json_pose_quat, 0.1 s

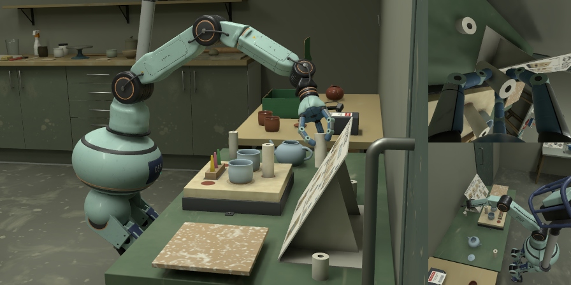R 663 -277 939, 29 -64 -71, -19 -77 61, 32, tips 0 -24 145, 19 10 145, -23 12 146. Base. Camera 769 -2018 1362, -24 94 -24, 97 24 -3
{"arm": {"position": [0.663, -0.277, 0.939], "rotation": [0.338, 0.924, -0.042, 0.172], "gripper": 0.032, "thumb": [0.000, -0.024, 0.145], "index": [0.019, 0.010, 0.145], "middle": [-0.023, 0.012, 0.146]}, "base": [0.000, 0.000, 0.000]}

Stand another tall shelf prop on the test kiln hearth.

{"arm": {"position": [0.635, -0.287, 0.986], "rotation": [0.334, 0.927, -0.064, 0.161], "gripper": 0.017, "thumb": [0.000, -0.014, 0.141], "index": [0.007, 0.006, 0.140], "middle": [-0.007, 0.004, 0.138]}}
